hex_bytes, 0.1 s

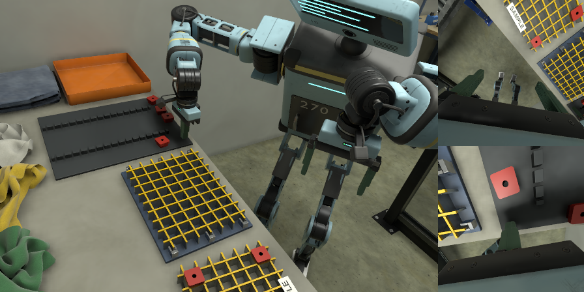R -48 696 950, -1 100 -1, -54 0 84, 0. L 293 473 533, 0 100 0, -91 0 42, 110. Base. Camera 730, 6 61 79, 99 -10 0

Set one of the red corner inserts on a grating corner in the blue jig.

802800784800800800FF2800800800800800800000800800800
